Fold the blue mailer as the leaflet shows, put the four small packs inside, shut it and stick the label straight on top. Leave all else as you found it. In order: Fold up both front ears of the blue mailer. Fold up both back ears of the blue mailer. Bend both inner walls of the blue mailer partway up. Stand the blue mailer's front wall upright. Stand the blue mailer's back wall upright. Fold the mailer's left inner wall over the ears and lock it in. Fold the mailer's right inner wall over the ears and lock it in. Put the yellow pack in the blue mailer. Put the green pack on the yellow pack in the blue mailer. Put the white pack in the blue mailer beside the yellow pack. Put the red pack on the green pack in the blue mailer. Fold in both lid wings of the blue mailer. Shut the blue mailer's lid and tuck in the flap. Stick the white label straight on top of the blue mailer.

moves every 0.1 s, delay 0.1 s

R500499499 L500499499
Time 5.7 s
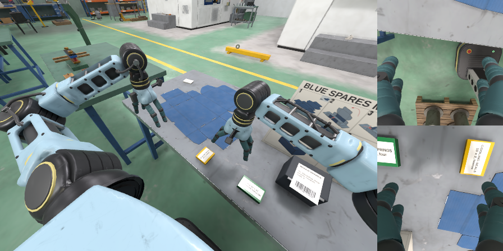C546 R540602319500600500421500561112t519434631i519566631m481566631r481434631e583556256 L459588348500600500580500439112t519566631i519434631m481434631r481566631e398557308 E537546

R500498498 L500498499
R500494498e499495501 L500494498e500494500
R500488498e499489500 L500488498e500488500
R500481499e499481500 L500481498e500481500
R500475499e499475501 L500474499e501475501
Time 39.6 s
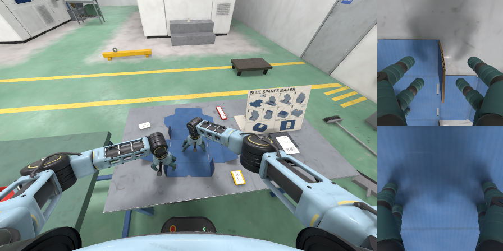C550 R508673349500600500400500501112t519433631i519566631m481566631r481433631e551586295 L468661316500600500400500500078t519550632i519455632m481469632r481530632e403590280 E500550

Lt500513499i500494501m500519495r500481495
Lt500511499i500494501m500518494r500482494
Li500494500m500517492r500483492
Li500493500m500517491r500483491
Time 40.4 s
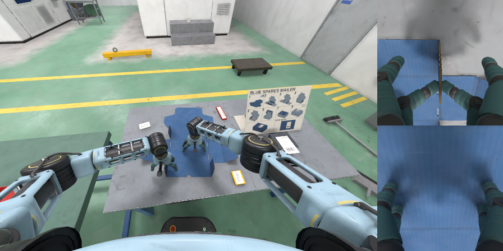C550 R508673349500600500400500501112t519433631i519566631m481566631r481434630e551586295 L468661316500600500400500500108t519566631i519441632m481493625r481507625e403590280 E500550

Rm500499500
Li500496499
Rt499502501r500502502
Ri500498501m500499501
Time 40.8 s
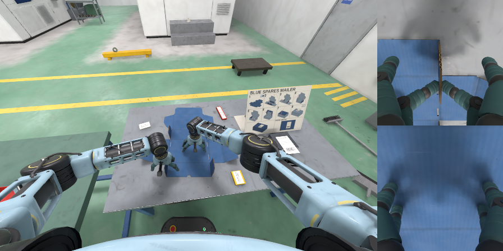C550 R508673349500600500400500500112t519434630i519567631m481566630r481434631e551586294 L468661316500600500400500500112t519566631i519435631m481493625r481507625e403590280 E500550

hold
Rt500503501 L500499501
Rr500503501 L500498501
hold
hold
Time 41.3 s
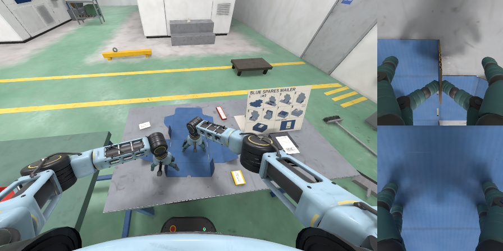C550 R508673349500600500400500500112t519434631i519566631m481566631r481433631e551586295 L468661316500600500400500500112t519566631i519434631m481493625r481507625e403590280 E500550

R501507498 L501497505e501496504
Rr500503501 L501496509
L501496514
Ri500497501 L502497517
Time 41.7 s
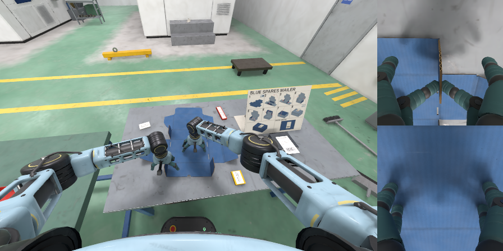C550 R508673349500600501400500500112t519434631i519567631m481566631r481434631e551586294 L468661317500600500400500500112t519566631i519434631m481493625r481507625e403589281 E500550

Rt499502502 L502498520
R501507498m500498501 L502500521
L502503522
L501506522
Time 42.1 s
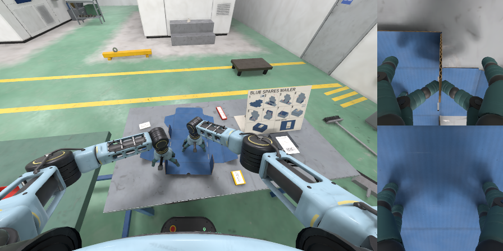C550 R508673349500600501400500501112t518434631i519567631m481566631r481434631e551586295 L469660322500600499400500501112t519566631i519434631m481493625r481507625e406589283 E500550

L501509522
L501512521
Rt500503500i500497501 L501514520
L502516518
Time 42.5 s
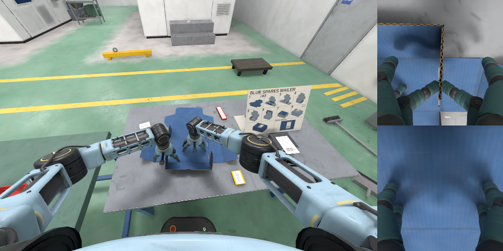C549 R508673349500600501400500501112t518434632i519566631m481566631r481434631e550586295 L469662329500600500400500501112t519566631i519434631m481494624r481507625e409589286 E500550

L501518515
L501518513
Ri500496502r500503500 L501518510
Rt500502501m500497501 L501518508
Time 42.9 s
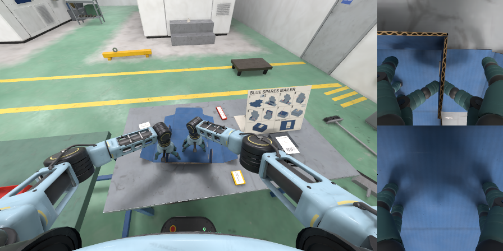C550 R508673349500600501400500501112t518434631i519567631m481567631r481434631e550586295 L470666334500600500400500501112t519566631i519434631m481493624r481507625e414591287 E500550

L501517506
Rr500503501 L501516505
hold
Ri500495502
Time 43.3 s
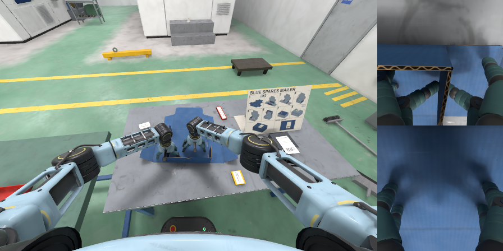C550 R508673349500600501400500501112t519434631i519567631m481567631r481434630e551586294 L470671336500600500400500501112t519566631i519434631m481493624r481507625e417592287 E500550

Rr500503502
hold
L500503499
hold
R501506498t500508501i500491501m500492501r500508501
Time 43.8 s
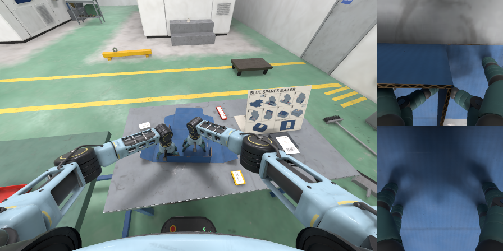C550 R508673349500600501400500501112t519434631i519566631m481566631r481434631e551586294 L470672337500600500400500501112t519566631i519434631m481493624r481507625e418592287 E500550

R501499498t500513500i500487500m500487500r500513500 L500506500499500501500
R501490498500500500500 L500509500499500502500
R501476499t500513501i500486501m500487501r500513501e519488507 L499512501500501503500
R501462500t500513500i500488500m500488500r500512500e525480510 L499514501500501503500
R501449500t500512500i500488500m500488500r500512500 L498514501
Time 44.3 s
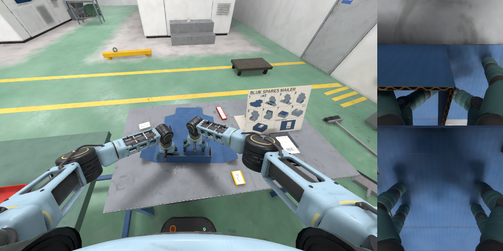C550 R508671349500600501400500501092t519447631i519555631m481555631r481445631e553585295 L470673337499600500400499501112t519566631i519434631m481494623r481507624e418592287 E500550

R503444502500500501500t500511500i500489500m500488500r500511500 Li500502502
R512451510502500500500t500505500i500488500m500488500r500512500 Lt500501499i500503502
R524464520505500500500t500505500i500495500m500495500r500505500 Li500505503
R537480529508500500500t500504500i500495500m500495500r500505500 Li500506503
